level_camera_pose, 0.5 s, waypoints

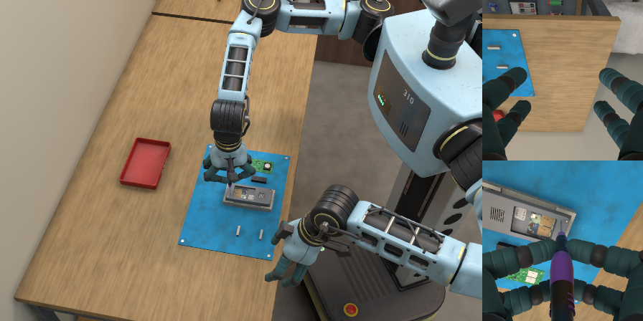R -29 1053 771, -1 100 1, -99 -1 -15, 3, tips 19 -10 108, 19 9 108, -19 5 106, -19 -5 106. L 81 961 500, -35 94 6, -18 0 -98, 65, tips 19 41 131, 19 -41 131, -19 -41 131, -19 41 131. Base. Camera 1135, 0 79 62, 100 0 0
R493763443499600501401499485003t500500500i500500500m500500500r500500500 L520740375465594506482500402065t500500500i500500500m500500500r500500500 B500500500

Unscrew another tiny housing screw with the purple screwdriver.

R497762440501600502461499592000t500510493i501483485m500487488r500514488 L520740375465594506482500402066
